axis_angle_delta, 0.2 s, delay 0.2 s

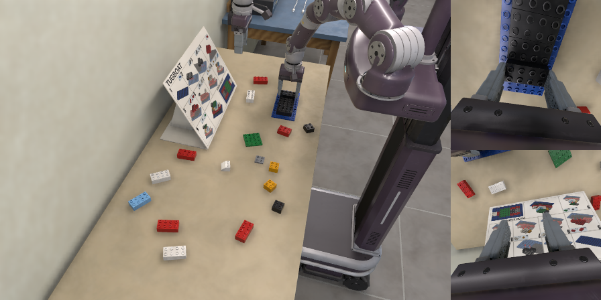R 509 -49 307, 0 0 -100, 0 100 0, 54. L 324 -194 41, -1 1 -100, 100 1 -1, 62. Base. Camera 259 1092 954, 18 -68 -71, -96 -27 2

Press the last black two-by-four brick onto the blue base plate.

right position: 0.0 0.0 0.0; rotation: -0.50 0.87 0.01 0.1
left position: -0.1 0.2 -1.1; rotation: -0.85 -0.53 -0.01 0.1; gripper: 5.1
base: 0.0 0.0 0.0
